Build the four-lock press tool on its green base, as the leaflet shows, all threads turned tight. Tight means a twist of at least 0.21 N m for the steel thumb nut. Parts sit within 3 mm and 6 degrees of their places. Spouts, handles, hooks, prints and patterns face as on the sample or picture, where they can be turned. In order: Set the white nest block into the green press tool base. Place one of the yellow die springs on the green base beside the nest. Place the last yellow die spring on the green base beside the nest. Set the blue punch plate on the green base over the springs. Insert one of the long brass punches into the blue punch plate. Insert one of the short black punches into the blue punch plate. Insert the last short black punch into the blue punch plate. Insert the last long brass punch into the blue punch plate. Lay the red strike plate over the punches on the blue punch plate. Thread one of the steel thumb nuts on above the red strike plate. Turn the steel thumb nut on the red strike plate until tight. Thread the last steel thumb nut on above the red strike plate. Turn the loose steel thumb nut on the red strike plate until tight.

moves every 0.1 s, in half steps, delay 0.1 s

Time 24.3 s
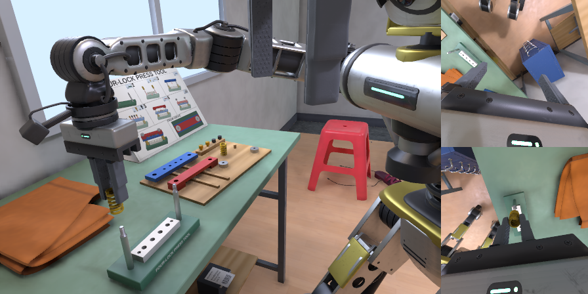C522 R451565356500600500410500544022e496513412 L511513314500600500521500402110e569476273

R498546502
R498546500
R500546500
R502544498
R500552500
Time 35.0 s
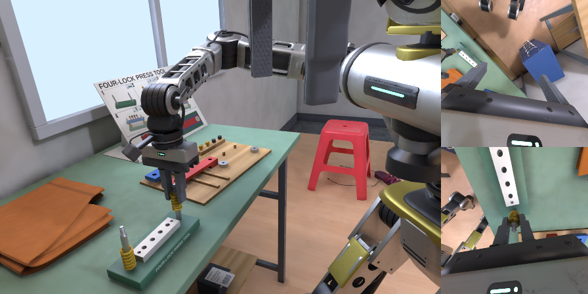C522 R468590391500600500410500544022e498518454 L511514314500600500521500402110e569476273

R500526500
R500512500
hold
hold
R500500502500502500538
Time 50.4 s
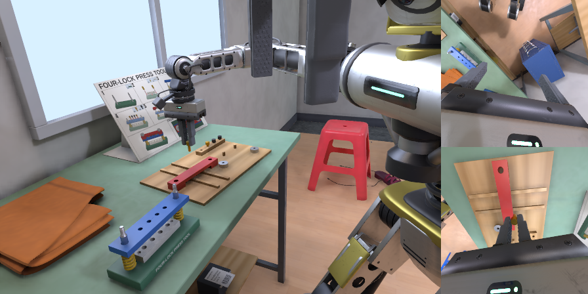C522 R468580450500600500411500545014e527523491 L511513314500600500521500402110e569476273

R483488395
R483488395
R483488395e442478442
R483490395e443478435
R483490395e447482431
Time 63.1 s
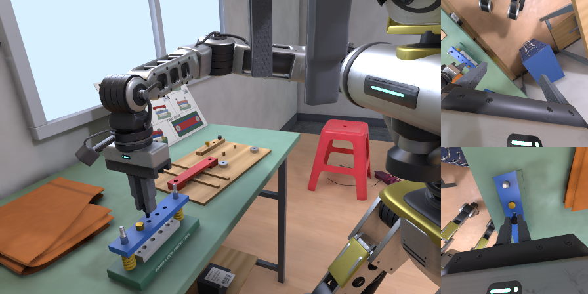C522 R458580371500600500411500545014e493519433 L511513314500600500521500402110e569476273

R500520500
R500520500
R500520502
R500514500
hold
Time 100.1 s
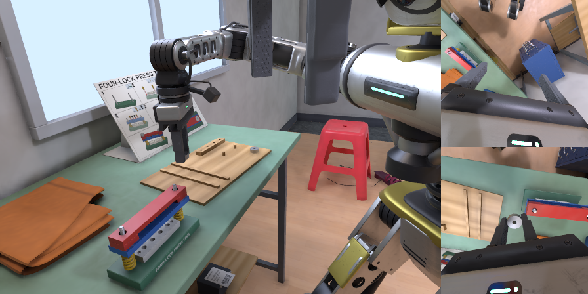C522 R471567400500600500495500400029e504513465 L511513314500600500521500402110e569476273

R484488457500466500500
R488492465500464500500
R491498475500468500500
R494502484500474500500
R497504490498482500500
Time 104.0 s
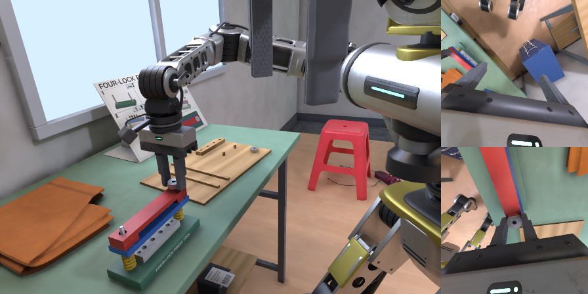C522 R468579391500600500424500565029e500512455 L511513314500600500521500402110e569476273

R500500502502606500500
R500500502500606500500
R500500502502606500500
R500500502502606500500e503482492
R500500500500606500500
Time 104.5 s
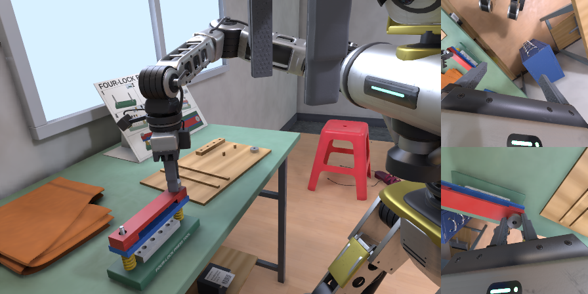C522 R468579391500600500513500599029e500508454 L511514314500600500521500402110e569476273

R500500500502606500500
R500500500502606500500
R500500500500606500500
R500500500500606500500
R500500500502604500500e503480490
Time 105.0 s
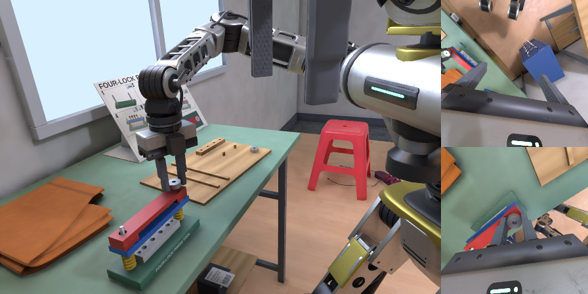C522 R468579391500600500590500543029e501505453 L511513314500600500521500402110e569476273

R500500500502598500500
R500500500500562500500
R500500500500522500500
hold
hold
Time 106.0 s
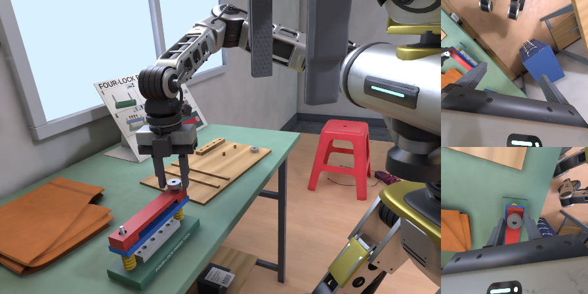C522 R468579391500600500599500488039e501503451 L511513314500600500521500402110e569476273

R500500500500454500500
R500500500500414500500
R500500500500396500500
R500500500500394500500
R500500500500392498500e498510504
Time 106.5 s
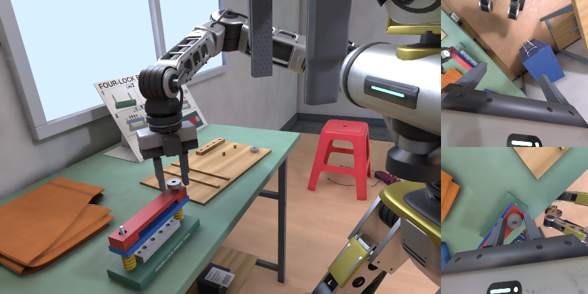C522 R468579391500600500582500557039e501506453 L511513314500600500521500402110e569476273

R500502500500392498500
R500500500500392500500
R500500502498392500500
R500500500498392500500
R500500500500392500500e498508502
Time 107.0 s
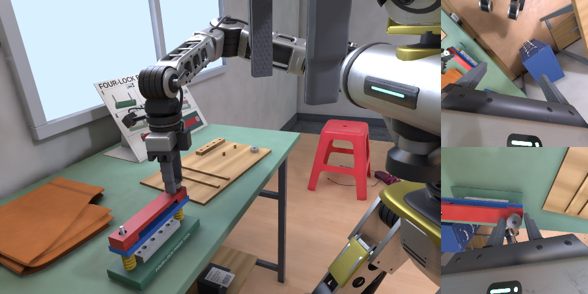C522 R468579391500600500494500600039e500510454 L511513314500600500521500402110e569476273

R500500500500392500500
R500500500500392500500
R500500500500392500500
R500500500500392500500
R500500500500392500500e500504502
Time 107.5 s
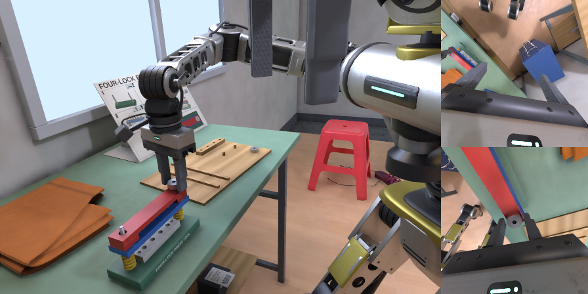C522 R468579391500600500412500548039e499513455 L511513314500600500521500402110e569476273

R500500500500392498500
R500500500500392498500
R500500500498392500500
R500500500498392500500
R500500500500392500500e500504502
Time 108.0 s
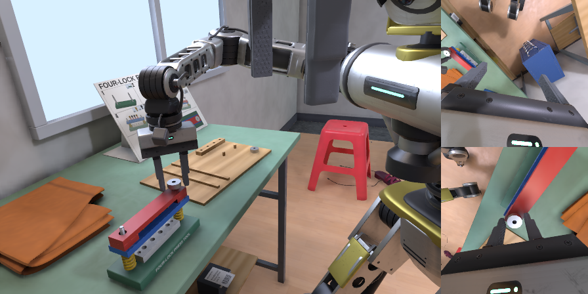C522 R468579391500600500413500450039e499516456 L511513314500600500521500402110e569476273

R500502500500392500500
R500500500500392500500
R500500500500392500500
R500500500500392500500e498506498
R500500500500392500500
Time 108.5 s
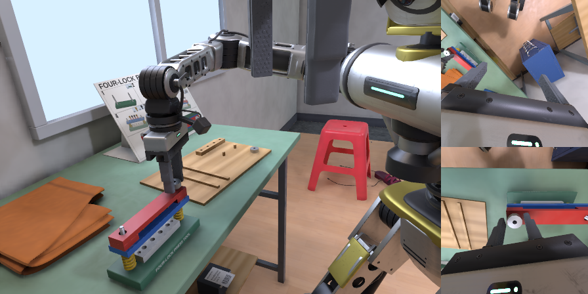C522 R468579391500600500496500400039e499518456 L511513314500600500521500402110e569476273

R500500500500392500500
R500500500500392500500e500502500
R500500500500398500500
R500500500500436500500
hold
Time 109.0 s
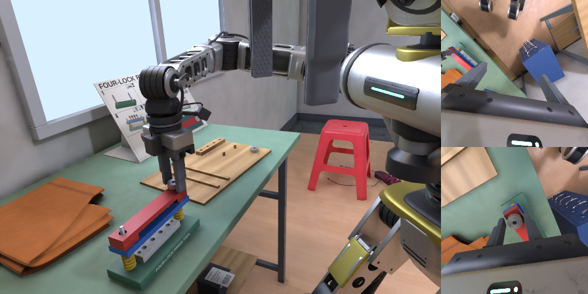C522 R468579391500600500575500434039e499519456 L511513314500600500521500402110e569476273

hold
R500500498500500500500
hold
R500500500500500500461
hold
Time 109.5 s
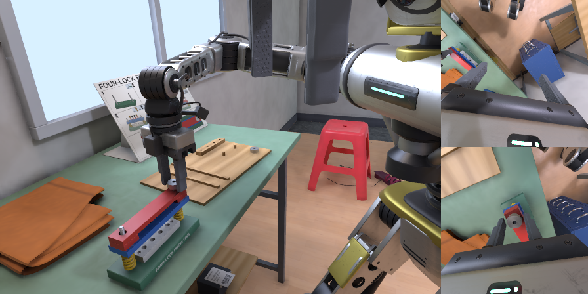C522 R468579391500600500576500435029e499519456 L511513314500600500521500402110e569476273

hold
hold
R500500500500508500500
R500500500500546500500
R500500500500586500500
R500500500500604500500
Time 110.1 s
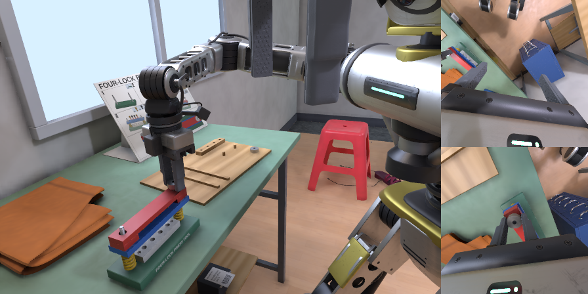C522 R468579391500600500558500419029e499519456 L511513314500600500521500402110e569476273

R500500500500608500500e500490496
R500500500500610500500
R500500500500610500500
R500500502500610500500e502490500
R500500502500610500500
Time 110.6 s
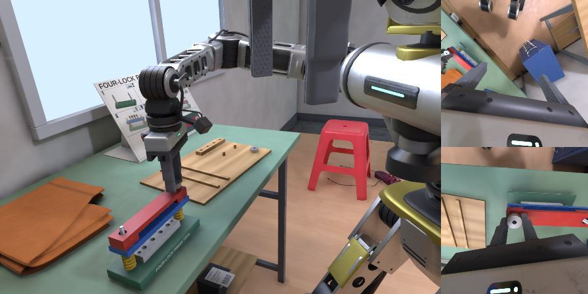C522 R468579391500600500461500408029e499516456 L511514314500600500521500402110e569476273

R500500500502608500500
R500500500500608500500
R500500500500610500500e502488498
R500500502500610500500
R500500500500610500500
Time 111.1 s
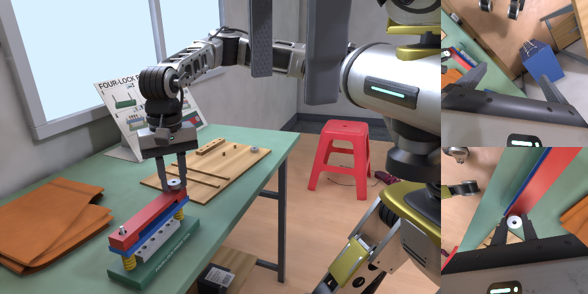C522 R468579391500600500401500485029e499514456 L511513314500600500521500402110e569476273

R500500500502610500500
R500500500500608500500e502486496
R500500500500608500500
R500500502500610500500
R500500500500610500500
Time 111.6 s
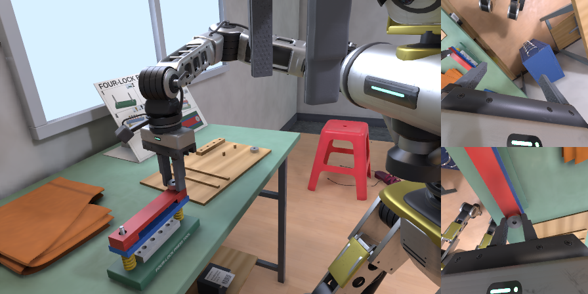C522 R468579391500600500436500577029e500512455 L511513314500600500521500402110e569476273

R500500500502610500500
R500500500502610500500e503482494
R500500500500608500500
R500500502502608500500
R500500502502610500500
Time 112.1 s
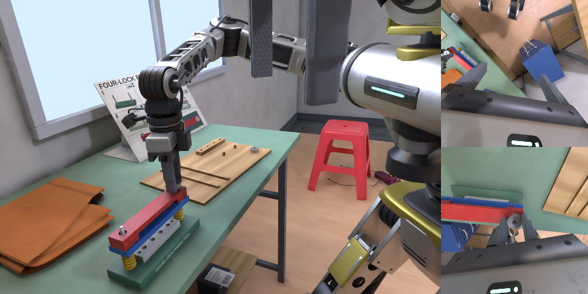C522 R468579391500600500532500595029e500508454 L511514314500600500521500402110e569476273

R500500500502610500500
R500500500502610500500e503482492
R500500500500610500500
R500500500500608500500
R500500502502600500500
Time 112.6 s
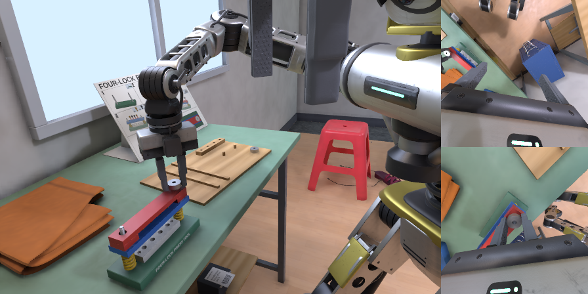C522 R468579391500600500598500521029e501504452 L511513314500600500521500402110e569476273

R500500502502564500500
R500500500500524500500
hold
hold
R500500500500500500510
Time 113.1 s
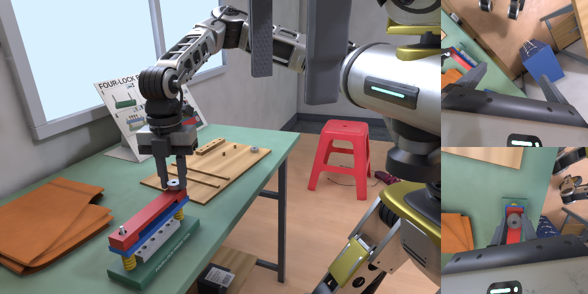C522 R468579391500600500598500482029e501503452 L511513314500600500521500402110e569476273

hold
hold
hold
R500500500500492500500
R500500500500454500500e500502500
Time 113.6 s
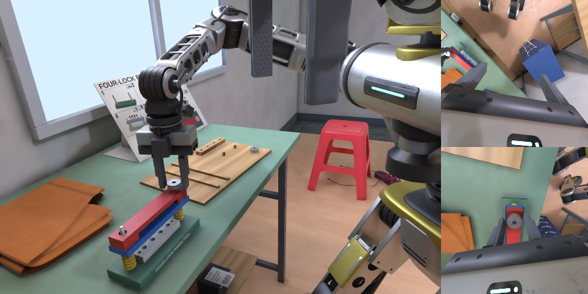C522 R468579391500600500599500484039e501504452 L511513314500600500521500402110e569476273

R500500500500414500500
R500500500500394500500
R500500500500390500500
R500500502500390500500
R500500500500392500500e496512502
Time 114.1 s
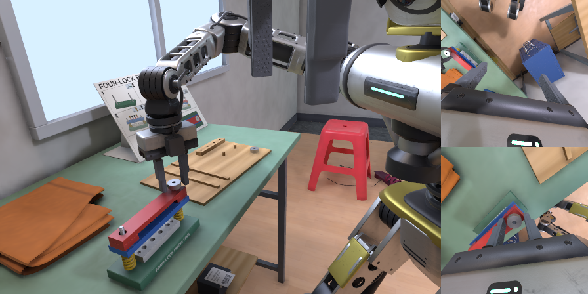C522 R468579391500600500571500570039e501507453 L511513314500600500521500402110e569476273

R500502500500392498500
R500500500500390500500
R500500500500390500500
R500500500500392500500e498506500
R498500500500392500500
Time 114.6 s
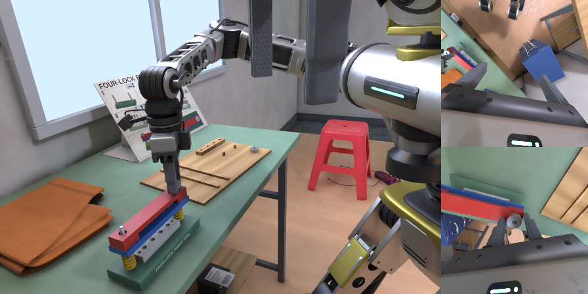C522 R468579391500600501478499597039e500510454 L511513314500600500521500402110e569476273

R500500500498390500500
R500500500498390498500
R500500500500390500500
R500500500500392500500e498508500
R500500500500392500500
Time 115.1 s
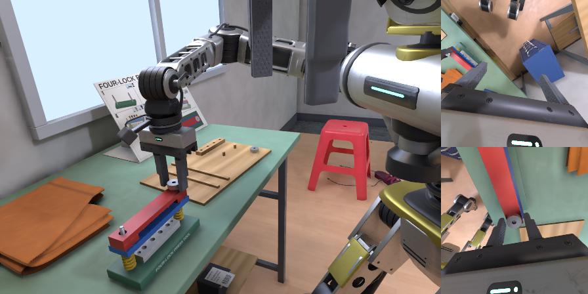C522 R468579391500600500405500531039e499514455 L511513314500600500521500402110e569476273

R500500500500390500500
R500502500500390500500e498506498
R500500500500390500500
R500500500500392500500
R500500500500392498500
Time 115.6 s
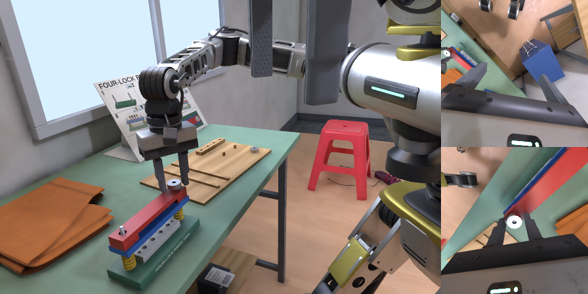C522 R468579391499600500424500435039e499516456 L511513314500600500521500402110e569476273

R500500500500390498500
R500500500500390500500e500502502
R500500500500392500500
R500500500500392500500
R500500500500390500500
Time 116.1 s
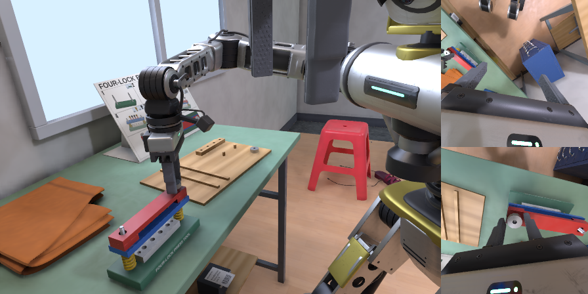C522 R468579391500600500516500401039e499518456 L511513314500600500521500402110e569476273

R500500500500390500500
R500500500500398498500e500502500
R500500500500436498500
hold
hold
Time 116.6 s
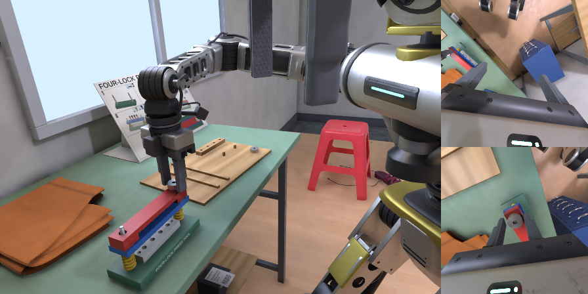C522 R468579391500600500576500435039e499519456 L511513314500600500521500402110e569476273

R500502500500500500500
hold
hold
R500500500500500500461
hold
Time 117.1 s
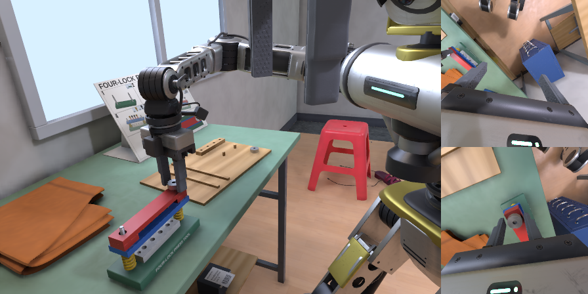C522 R468579391501600500576500435029e499519456 L511513314500600500521500402110e569476273

hold
hold
R500500500500508502500
R500500500500546502500
R500500500500586500500
R500500500500606500500
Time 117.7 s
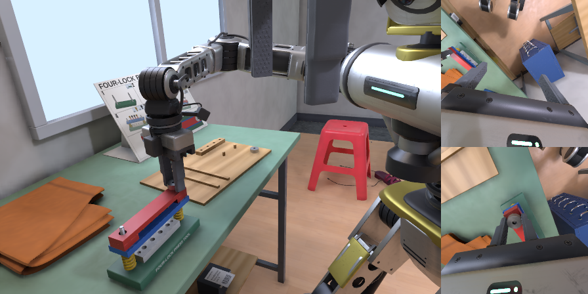C522 R468579391500600500559500419029e499519456 L511513314500600500521500402110e569476273

R500500500502610500500e502488500
R500500500502610500500
R500500500502610500500
R500500502502608500500
R500500502502608500500e502488498
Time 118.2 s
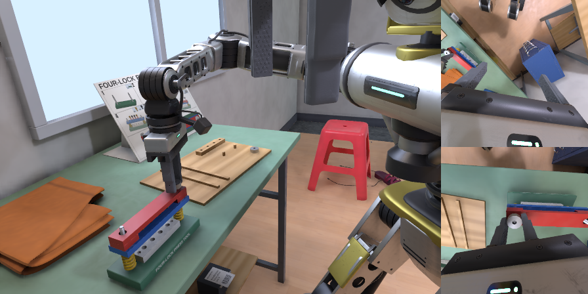C522 R468579391500600500462500408029e499517456 L511513314500600500521500402110e569476273

R500500502502610500500
R500500500502610500500
R500500500502610500500
R500500500502610500500
R500500502502610500500e502486496
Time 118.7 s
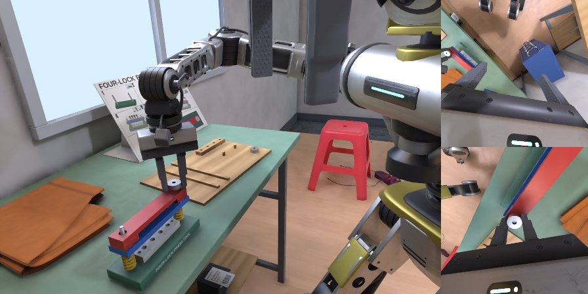C522 R468580391500600500401500485029e499515455 L511513314500600500521500402110e569476273

R500500502500610500500
R500500502500610500500
R500500500500610500500
R500500500502610500500e501486494
R500500500502608500500
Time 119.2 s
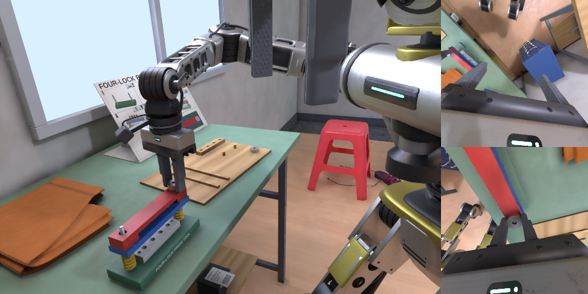C522 R468580391500600500437500577029e500512455 L511513314500600500521500402110e569476273

R500500502502608500500
R500500502500610500500
R500500502502610500500e501486494
R500500500502610500500
R500500500502610500500
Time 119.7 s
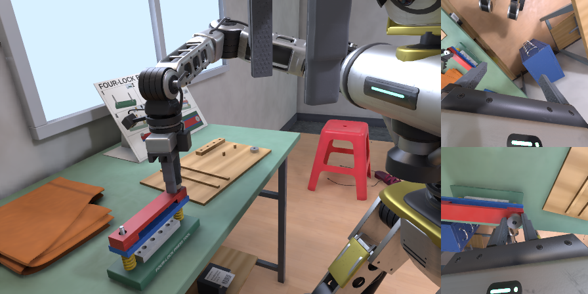C522 R468580391500600500533500594029e500509454 L511513314500600500521500402110e569476273

R500500500502610500500
R500500502502610500500e503480492
R500500502502608500500
R500500500502608500500
R500500500502602500500
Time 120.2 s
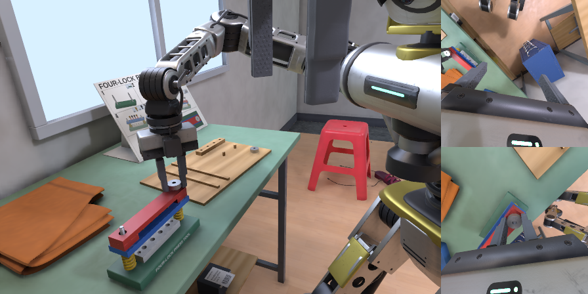C522 R468580391500600500598500521029e501505452 L511513314500600500521500402110e569476273

R500500500500564500500
R500500500500524500500
hold
hold
R500500500500500500510
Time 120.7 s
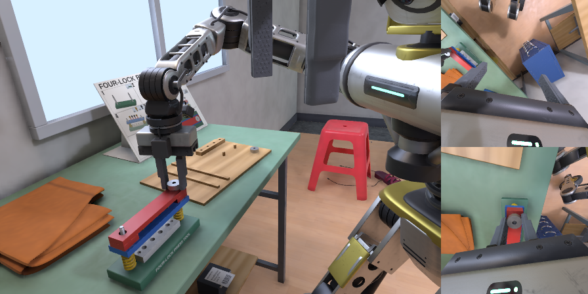C522 R468580391500600500598500481029e501504452 L511513314500600500521500402110e569476273

hold
hold
hold
R500500500500492500500
R500500500500454500500
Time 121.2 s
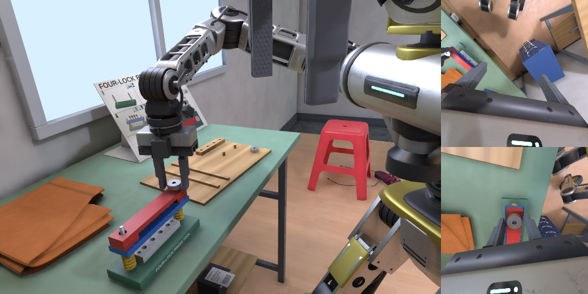C522 R468580391500600500598500482039e501504452 L511513314500600500521500402110e569476273

R500500500500412500500
R500500500500394500500
R500500500500392500500e498510504
R500500502500390500500
R500500500500390498500
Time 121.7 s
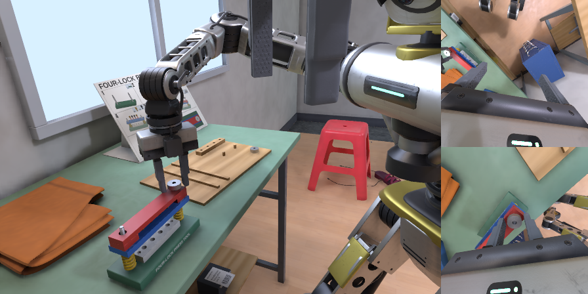C522 R468580391500600500579500561039e500507453 L511514314500600500521500402110e569476273

R500500500500390498500
R500500500500390500500
R500500500500392500500e501506506
R500500500500392500500
R500500500498390500500
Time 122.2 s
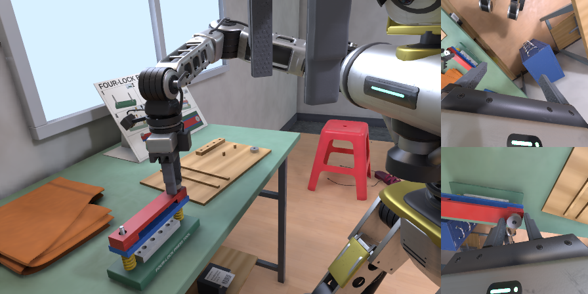C522 R468580391500600501488499599039e500511454 L511513314500600500521500402110e569476273

R500500500498390500500
R500500500500390500500
R500500500500390500500e498506498
R500500500500392500500
R500500500500392500500
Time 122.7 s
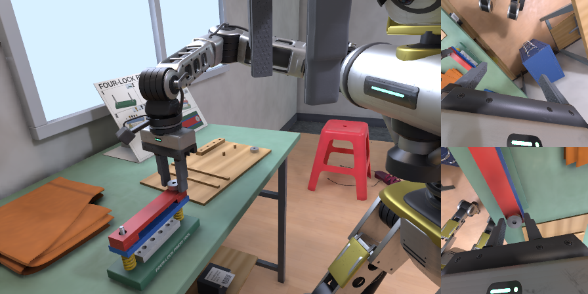C522 R468580391500600500409500541039e499514455 L511514314500600500521500402110e569476273

R500500500500390500500
R500500500500390498500
R500500500500390498500e500504502
R500502500500390500500
R500500500500390500500
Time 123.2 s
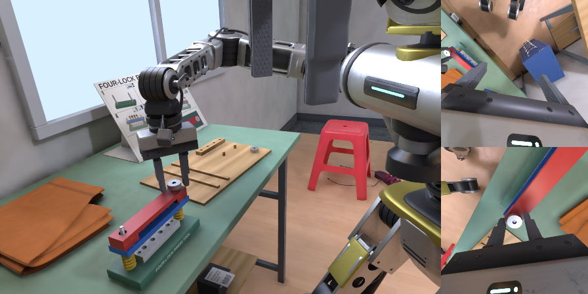C522 R468580391500600500418500443039e499516456 L511514314500600500521500402110e569476273

R500500500500392500500
R498500500500392500500
R500500500500390498500e500500500
R500500500500390498500
R500500500500390500500
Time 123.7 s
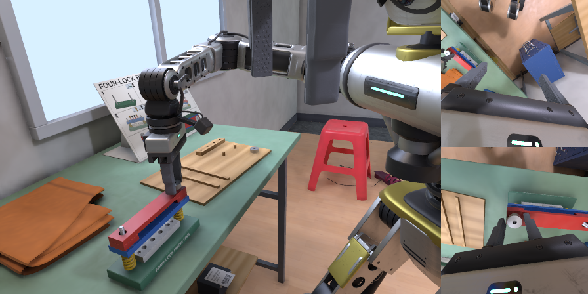C522 R468580391500600500507500400039e499518456 L511513314500600500521500402110e569476273

R500500500500390500500
R500500500500398500500
R500500500500436500500
hold
hold
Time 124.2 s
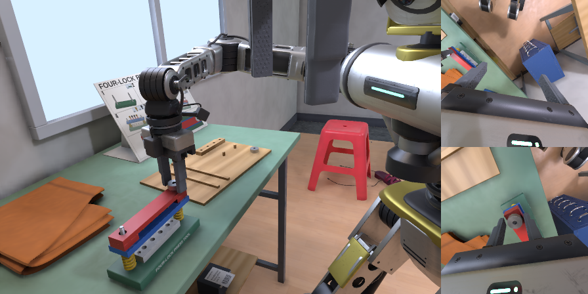C522 R468580391500600500576500435039e498520456 L511513314500600500521500402110e569476273

hold
R500500500500500500461
hold
hold
hold
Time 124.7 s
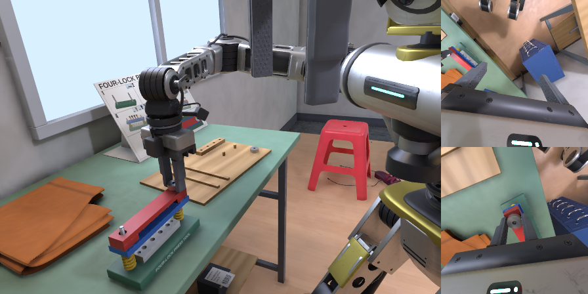C522 R468580391500600500576500436029e498520456 L511513314500600500521500402110e569476273

R500500500500526500500
R500500500500568500500e502488500
R498500500500598500500
R498500500500608500500
R498500500500610500500
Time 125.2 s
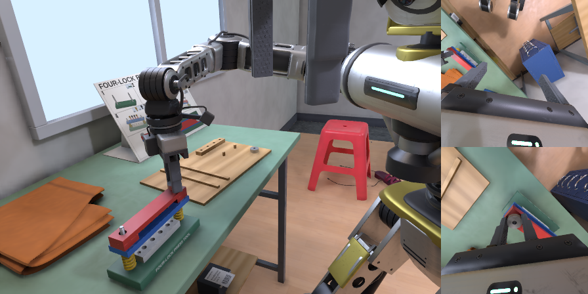C522 R468580391500600500523500403029e499518456 L512513314500600500521500402110e569476273

R498500500500610500500
R498500500500610502500
R498500502502610502500e502488500
R498500502502610500500
R498500502500610500500
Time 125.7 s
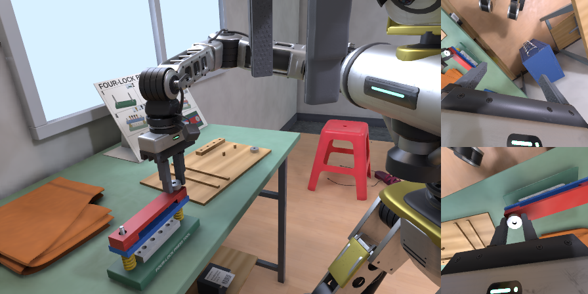C522 R468580391500600500428500430029e499517456 L512513314500600500521500402110e569476273

R498500502502610500500e502488498
R498500502502610500500
R500500502502610500500
R500500502502608500500
R500500502502608500500e502486496
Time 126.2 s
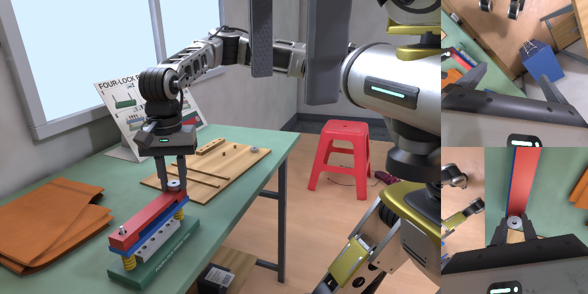C522 R468580391500600500403500525029e499514455 L511513314500600500521500402110e569476273

R500500502500610500500
R500500502500610500500
R500500502502610500500
R500500502502610500500
R500500502502610500500e501484492
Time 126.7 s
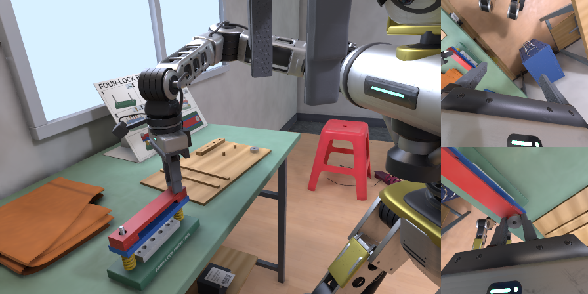C522 R468580391500600500472500596029e500512455 L511513314500600500521500402110e569476273

R500500502502610500500
R500500502502608500500
R500500502502608500500
R500500500502610500500
R500500500502610500500e503482492
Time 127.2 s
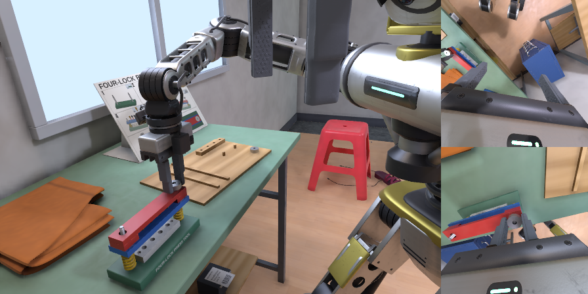C522 R468580391500600500568500574029e500509454 L511513314500600500521500402110e569476273

R500500500502610500500
R500500500502610500500
R500500500500608500500
R500500500500584500500
R500500500500542500500
